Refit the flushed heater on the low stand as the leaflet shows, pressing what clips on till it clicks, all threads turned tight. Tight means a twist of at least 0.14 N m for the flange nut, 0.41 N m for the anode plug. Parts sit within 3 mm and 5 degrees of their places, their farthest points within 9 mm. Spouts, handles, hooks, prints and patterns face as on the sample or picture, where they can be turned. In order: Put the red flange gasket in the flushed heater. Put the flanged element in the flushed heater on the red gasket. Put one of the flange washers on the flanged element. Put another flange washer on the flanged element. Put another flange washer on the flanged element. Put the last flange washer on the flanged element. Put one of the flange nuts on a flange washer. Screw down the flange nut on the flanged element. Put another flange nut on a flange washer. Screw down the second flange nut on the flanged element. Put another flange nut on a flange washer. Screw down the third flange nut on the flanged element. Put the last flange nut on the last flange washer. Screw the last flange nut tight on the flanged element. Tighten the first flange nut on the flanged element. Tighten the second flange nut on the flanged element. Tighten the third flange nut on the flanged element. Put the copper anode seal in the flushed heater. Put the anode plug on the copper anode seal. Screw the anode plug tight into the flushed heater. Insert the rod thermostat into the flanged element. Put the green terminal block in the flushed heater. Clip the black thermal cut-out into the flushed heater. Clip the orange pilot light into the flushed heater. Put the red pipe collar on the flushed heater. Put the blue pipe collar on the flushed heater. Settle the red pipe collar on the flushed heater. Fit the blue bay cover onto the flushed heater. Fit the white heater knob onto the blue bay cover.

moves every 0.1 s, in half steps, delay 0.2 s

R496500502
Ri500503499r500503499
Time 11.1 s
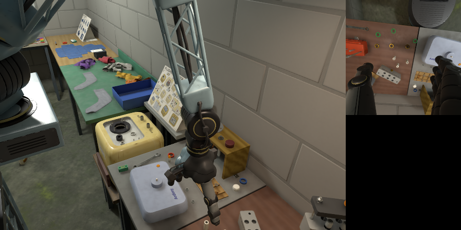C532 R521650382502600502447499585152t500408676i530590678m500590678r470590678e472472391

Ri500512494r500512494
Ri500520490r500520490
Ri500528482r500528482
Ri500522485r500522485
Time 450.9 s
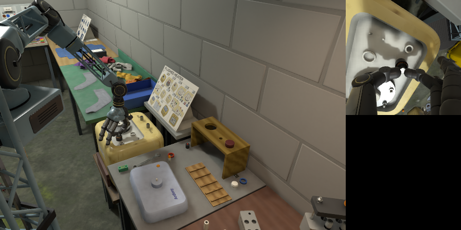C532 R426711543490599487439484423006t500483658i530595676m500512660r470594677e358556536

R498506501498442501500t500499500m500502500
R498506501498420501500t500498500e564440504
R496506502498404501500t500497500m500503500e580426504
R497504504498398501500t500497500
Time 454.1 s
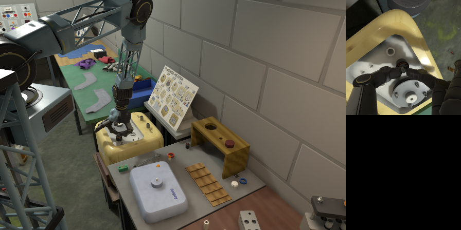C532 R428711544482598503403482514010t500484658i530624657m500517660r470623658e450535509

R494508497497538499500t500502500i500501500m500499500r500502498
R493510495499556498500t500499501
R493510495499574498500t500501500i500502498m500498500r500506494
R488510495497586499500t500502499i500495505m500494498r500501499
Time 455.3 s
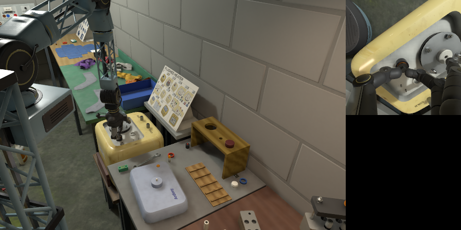C532 R427711543504598518522482596006t500484657i530609669m500513659r470610669e408529529

R491508505500616500500i500492505r500496502
R491508505499616498500
R493508504497616499500
R494508506498616501500i500499500r500496502
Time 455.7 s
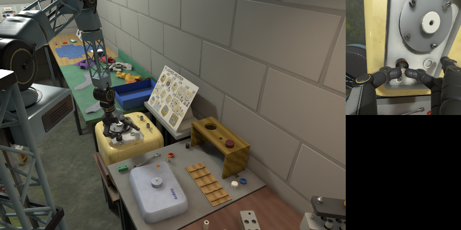C532 R427711543515598509586482548006t500484657i530600674m500513659r470606672e393530532

R496510505500614500500i500500499r500495503
R496510505499608498500
R498508505497602499500i500498501r500496502
R498508505498600501500
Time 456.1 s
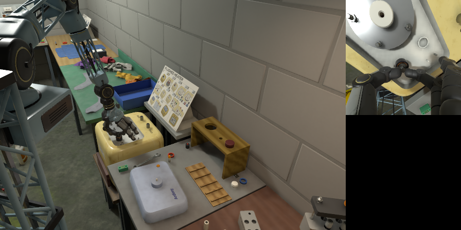C532 R426711543516599496593483469006t500484657i530598675m500513659r470601674e372534534

R500508504498596501500
R502510504498594501500e546530509
R502510504498594501500t500505498i500499500r500498500
R502510504500596500500
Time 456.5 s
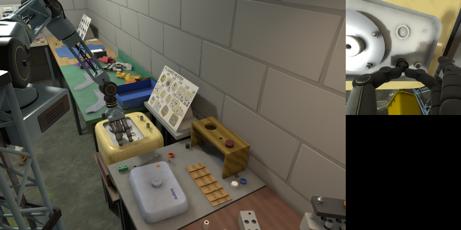C532 R426711543509599486550483415006t500484658i530596676m500513659r470598675e356544535

R503510501498598501500
R503510501499600503500i500499500r500498501
R504510498499602503500e559514508
R504510498498596501500e535526506
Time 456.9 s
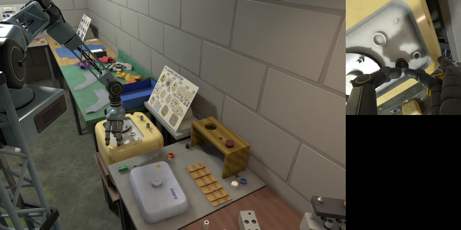C532 R426711543498599483483483403006t500483658i530595676m500513659r470596675e356551535

R501510497498582501500e540514506
R501510497500558500500
hold
R498508496498506501500
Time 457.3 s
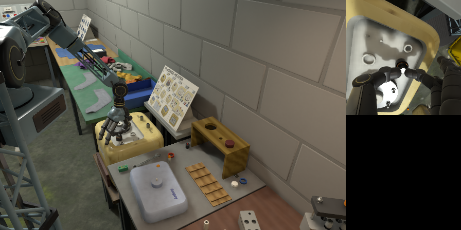C532 R426711544488599489428483432006t500484658i530594676m500513659r470594676e356556535

hold
hold
R500510496498490501500t500502499m500497499
R503510496498478501500t500499500m500499500
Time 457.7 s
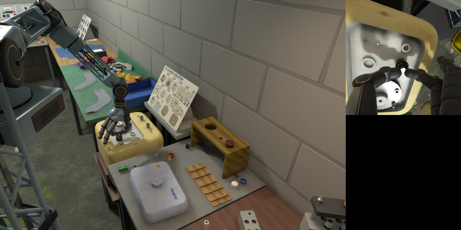C532 R426711544487599490424483437006t500484658i530594676m500513659r470594676e358556536

R501510497498460501500m500501500
R501508497498440501500t500499500
R499508498498418501500t500499500m500502500e569452505
R498508501498402501500t500498500m500502500e578438505
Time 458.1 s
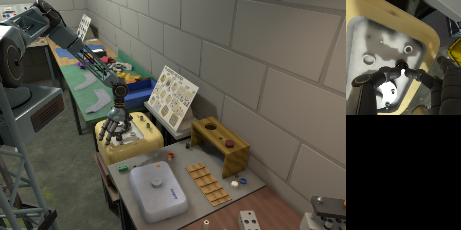C532 R426712543489599487437483424008t500482658i530594676m500513659r470594676e358557536

R497506504498396501500t500498500m500503500e558444502
R496506505498396501500m500502500
R495506503498400501500
R496504502498402501500
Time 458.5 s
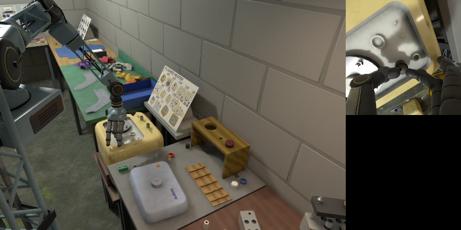C532 R427712543500599483500483401012t500480658i530594676m500516659r470594676e361551536

R496504502498404501500
R497506504499404498500
R497506504500406500500
R499506503500404500500
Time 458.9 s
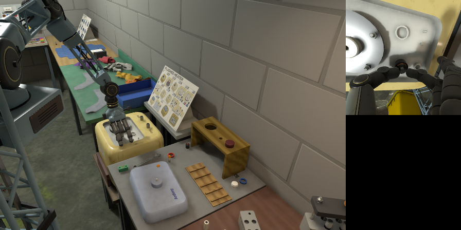C532 R427712543511599487564483425014t500479657i530594676m500516659r470594676e362546536

R502504504498400501500t500500501
R503506505498394501500
R502506508499388503500t500501500i500514493m500501500r500515492
R503506505499386503500i500517491r500517491
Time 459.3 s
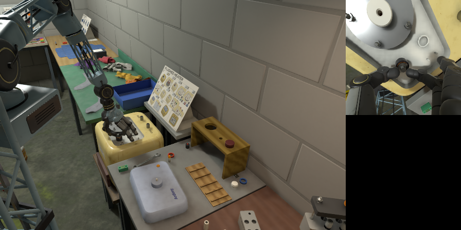C532 R426712542518598497597482485014t500479658i530594676m500516659r470594676e375538535

R505506504499384503500i500517490r500517490
R505508504499384503500i500513491r500513492
R504506503499384503500i500511492r500511492
R502506499499384503500i500509493m500500501r500509493
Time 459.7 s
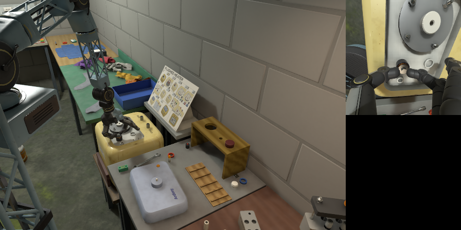C532 R427712543514598511576482563014t500480658i530611667m500517659r470611667e398533532

R499506498499386503500i500507495
R499504498499388503500r500503497
R499504498499388503500
R497504499501390502500t500500501r500503498
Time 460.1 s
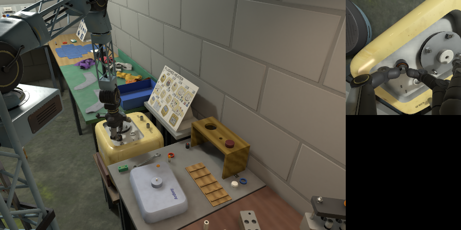C532 R427712544501599517504483598014t500480657i530622659m500517660r470618663e415532527

R495504498501394502500r500505495
R492502498500400500500i500502498m500499500r500508493
R492502498499410498500t500502501m500496500
R489504497499424498500t500504501m500499500
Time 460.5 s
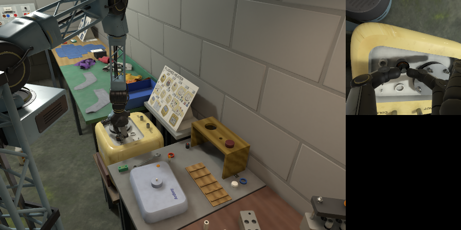C532 R428712544488598513433482572013t500481657i530623659m500517660r470620661e431531520

R487504493497452499500
R485504490497486499500t500504501m500499499
R486506492497508499500t500504500
R491510496497516499500t500504500
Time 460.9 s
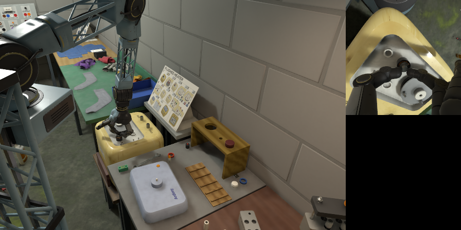C532 R428711544484598507408482535010t500485658i530625657m500517661r470625657e442532514

R491512496498530501500t500500499m500498499r500499501
R491510496498550501500t500501498i500496504m500495497r500497503
R488510495497570499500i500493506m500494497r500493506
R485510494496588497500i500493506m500493497r500492507
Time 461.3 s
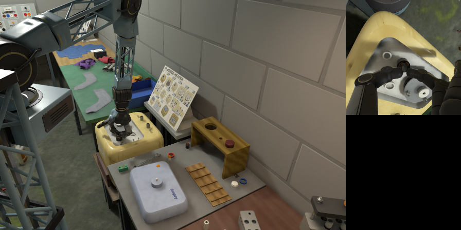C532 R428711544484598510416481551007t500487658i530625657m500517660r470625657e439531516

R486510496497600499500t500502498i500492506r500492507
R486510496497608499500t500504498i500492506m500494497r500492506
R487510498497612499500i500492506m500495498r500493505
R488510500499612498500i500492505r500493505
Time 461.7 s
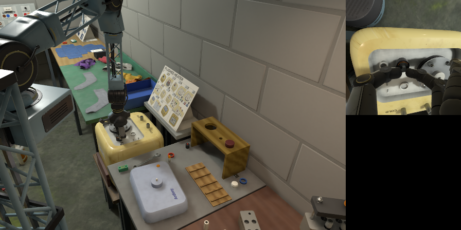C532 R428711544493598517464482591008t500484657i530616664m500515660r470616664e421529524

R489510504499612498500i500492505r500493505
R491508505499614498500i500492505r500493504
R490508508498614501500i500492505r500497502
R492508507499614498500
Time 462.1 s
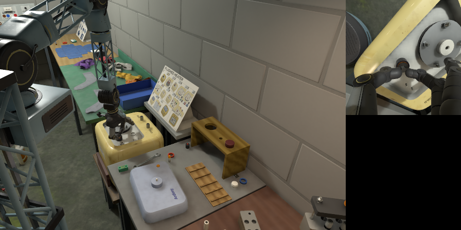C532 R428712543507598516542482589007t500485657i530607670m500514659r470608670e405529530

R493508508499616498500i500496502r500498501
R493508508499618498500m500497499r500498501
R496508509498618501500
R499508510498614501500i500498501r500498501
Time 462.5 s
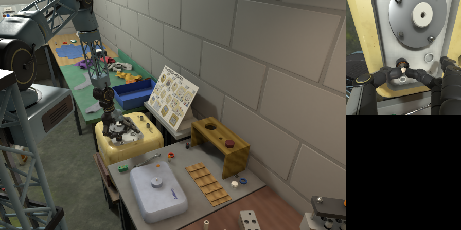C532 R427712542517598506594483529007t500484658i530600675m500514659r470605672e389531533

R500510509497608499500i500497501
R502510508499602498500
R504508507499598498500r500498501
R506510506498596501500t500505497i500498501r500498501
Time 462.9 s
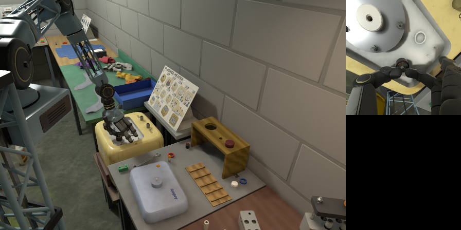C532 R426712542515599492586483452006t500484658i530597676m500514659r470602673e367537535

R508510507498594501500
R510510506498594501500t500506497m500496499r500498501e558522509
R511510503498596501500e559512508
R513510502499598503500e568500508
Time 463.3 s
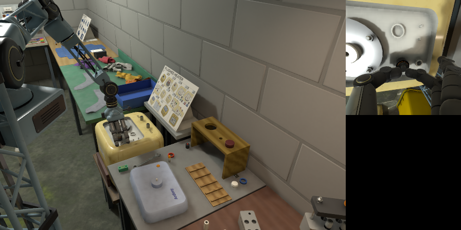C532 R425712543507599485536483408007t500484658i530595676m500514660r470601674e357547535

R512512500499602503500r500498500e573492508
R512512498499606503500e575484507
R511512496499604503500t500507496r500498501e557486505
R511512494497590504500m500498499r500497501e548484503
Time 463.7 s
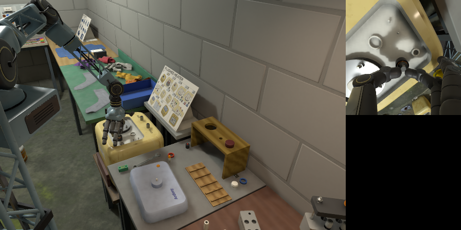C532 R425711544496599485467484407007t500483659i530595677m500513660r470598675e360554536

R506512494497568504500e542474502
R504510495499538503500r500497501
R502510495
R500510496498502501500
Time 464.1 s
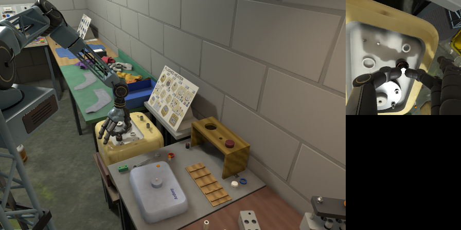C532 R426712544487599490422483440006t500484658i530595677m500513659r470595676e365556537

hold
hold
R499506494498490501500t500504498m500497500
R499506494498478501500t500501499m500499500
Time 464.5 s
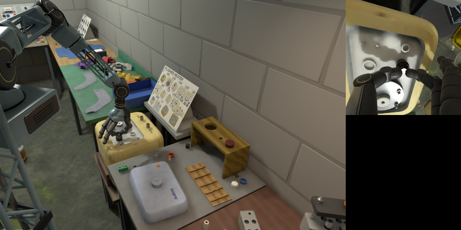C532 R426712544486599490420483442006t500485658i530595677m500514659r470594676e365556537

R498506496498460501500t500499500m500501500
R496506497498442501500e509474500
R496506497498420501500t500499500m500501500
R496506500498402501500t500499500m500502500e527446499
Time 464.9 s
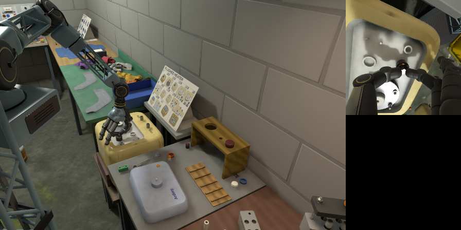C532 R427712543489599488434483427007t500484658i530595677m500515660r470594676e364556536

R494506501498394501500t500498500m500503500
R494504501498394501500m500502500
R492504502500398500500m500501500
R492504502500402500500t500499500m500499500
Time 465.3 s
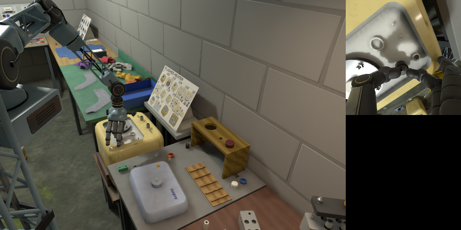C532 R427712543499599483495483402012t500482658i530595677m500517660r470594676e363553536

R496502500497404499500
R496504500497404499500
R496506500498404501500
R497504504500404500500
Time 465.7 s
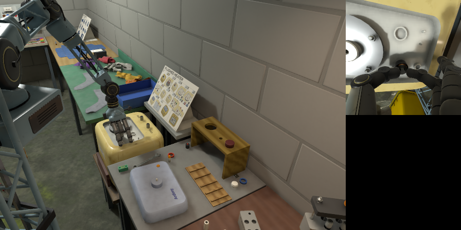C532 R427712543510599486560483422013t500481658i530595677m500517660r470594676e362547536

R499504503500402500500i500506497r500506497
R501504506498398501500i500515492m500501500r500514493
R503506505499392503500i500517491r500520489
R505506504499386503500i500516490r500519488
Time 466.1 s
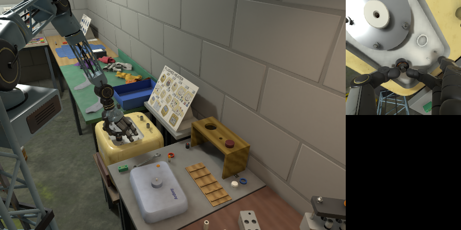C532 R426712542518598497596482480013t500481658i530597675m500517660r470597675e373539535

R505506504499384503500i500514490r500516489
R505506504499382503500i500510492r500511492
R504508503499382503500i500509492r500507494
R502506499499384503500
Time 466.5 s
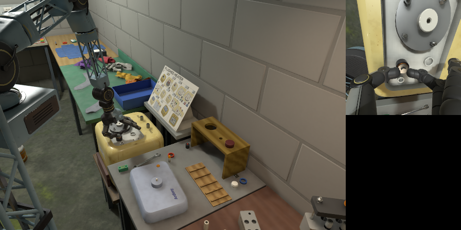C532 R427712543515598510579482558014t500481658i530617663m500517660r470619661e397533532

R499504498499388503500r500502498
R497504499499388503500r500504496
R496504497499388503500
R495502496499390503500
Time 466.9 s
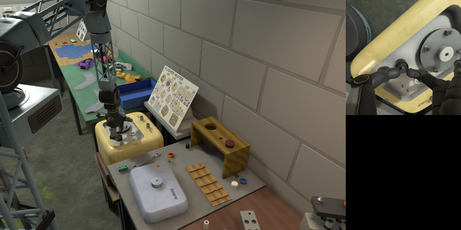C532 R428712544502598517510483598014t500481658i530624657m500517660r470621660e414532527

R494502497500394500500t500499501r500503497
R492502498500396500500t500500501i500501500
R486502496500408500500t500503501m500496501
R486502496499424498500t500504501m500500501
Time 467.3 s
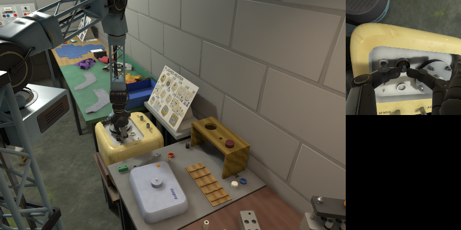C532 R429712544489598514437482576013t500481657i530624657m500517660r470621660e429531521

R483502494499456498500
R484506493497488499500t500504500m500501499
R489508497497508499500t500504500
R487512498497516499500t500504500
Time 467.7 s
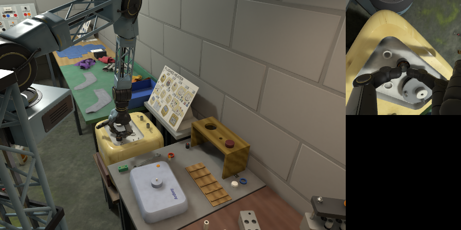C532 R428711544484598509411482541010t500484658i530625657m500517661r470621660e440532515

R489512497497532499500t500504500
R485510494498550501500t500504500
R483508494498572501500t500499499m500498499
R484510495497594499500t500501498i500497502m500495498r500502498
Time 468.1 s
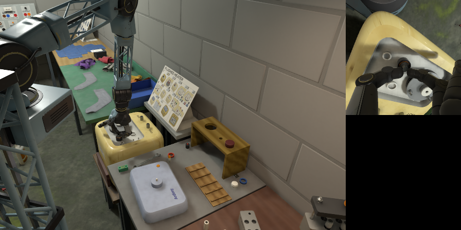C532 R429711544486598511419482556007t500488658i530625657m500518660r470621660e436531518

R484510495497608499500t500503497i500493506m500493497r500497502
R485510497497612499500i500493506r500493505
R486510499498614501500t500505497i500492506r500493506
R488510502498616501500i500492506r500496503
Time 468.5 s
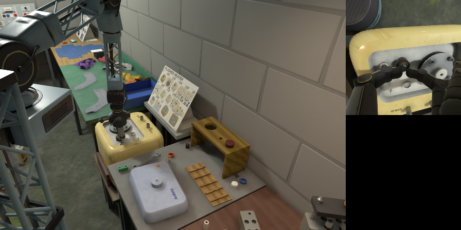C532 R429711543495598517473482595007t500486658i530621660m500516659r470617664e419529525

R487508505499618498500i500492506r500498501
R489508509499618498500i500492505
R491508509499618498500i500492505m500496498r500497502
R496508509499618498500i500492505r500495503
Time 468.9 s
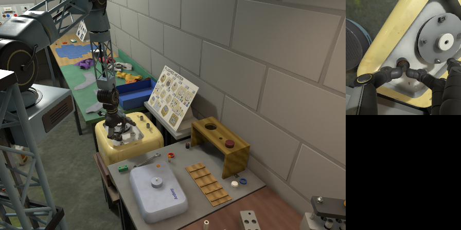C532 R428712542509598515552483584006t500486658i530612667m500515659r470609669e404529530

R496508509499618498500i500492505r500494503
R499508510499618498500i500492504r500497502
R500508509499616498500i500495502r500496502
R503510510499610498500i500497501r500496502
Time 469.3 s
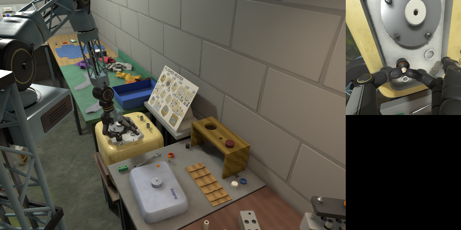C532 R426712542517599503597483516006t500486658i530602673m500515659r470604672e386531533

R505510509497604499500i500496501r500498501
R505508509498598501500r500498501e522530506
R506508506500596500500r500498501
R509510504500594500500e541524507
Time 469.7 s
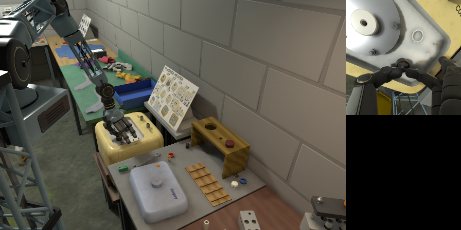C532 R426712543514599490581483444006t500486658i530596676m500515659r470601674e363540535

R511510503498594501500e541524507
R511512503498596501500r500498500
R513512502498598501500
R513512499498602501500r500498501
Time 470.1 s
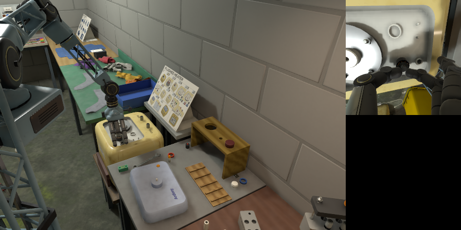C532 R425711543505599484528483405007t500485659i530594676m500515659r470599675e356550535

R513512499499606503500m500498499r500497501e567484506
R514512497499606503500m500498499e557484505
R512512493499596503500e548482503
R510512492499570503500e538476502
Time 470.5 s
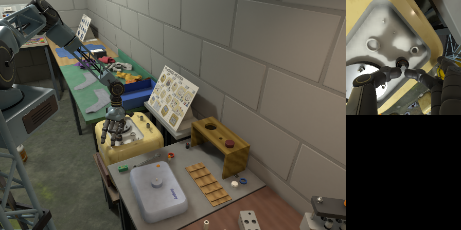C532 R425711544493599485457484411006t500483659i530594676m500512657r470595676e361555536

R504512495499534503500e528466501
R500510496498510501500e521464500
R498508496m500500501
hold
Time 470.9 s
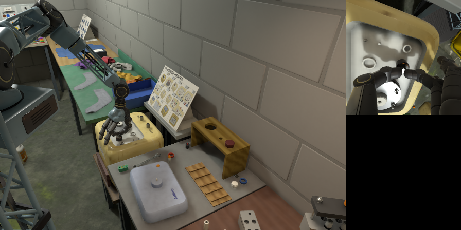C532 R427712544487599489426483435003t500485658i530594676m500511656r470594676e365557537

R494502501
hold
Rt500505498m500499501
hold
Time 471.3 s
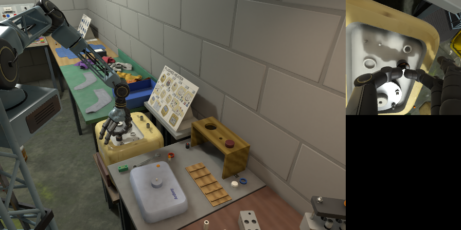C532 R427712544487599489425483436002t500487658i530594676m500511656r470594676e364556536

Rt500505498
R491502500501498497500i500501500r500501500
R489500497503490494500t500501498i500509496m500501501r500510496
R485500494507478492500t500496499i500522488m500504502r500517491
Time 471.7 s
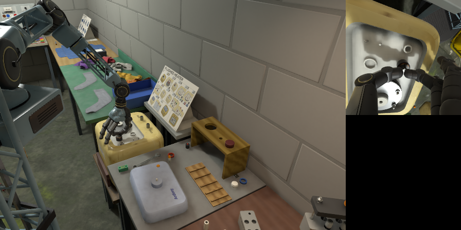C532 R427712544487599489425483436001t500488658i530594676m500511657r470594676e363555536

R485500494506462494500t500494500i500522487m500506503r500519489
R486500496504442498500t500494500i500516489m500506504r500516489
R490502499500418500500t500495500i500512490m500506503r500515488e588442502
R494504501497400499500m500502501r500511491e632422500
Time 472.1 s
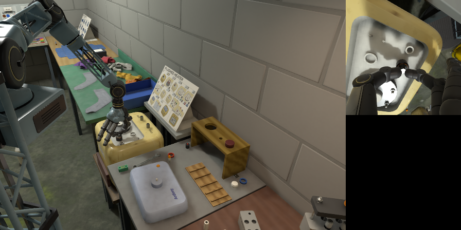C532 R426711543493599492439489421008t500483658i530615665m500514659r470611667e359551536

R496502505498392501500i500506495
R499504507498392501500t500501499
R498504505500396500500
R498504505500396500500t500502500
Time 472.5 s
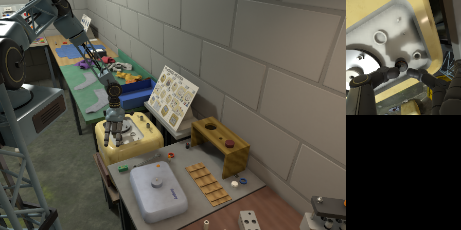C532 R425711542500599489506489401016t500479658i530624657m500518661r470624657e369543536

R500502504500394500500
R500504504497394499500
R498504505498408501500
R496506505498430501500
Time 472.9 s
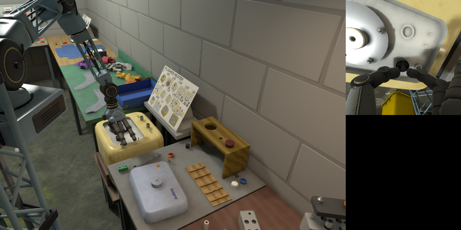C532 R426711543508599493573489433014t500481658i530625657m500518661r470625657e375538535

R500504504500460500500
hold
hold
hold
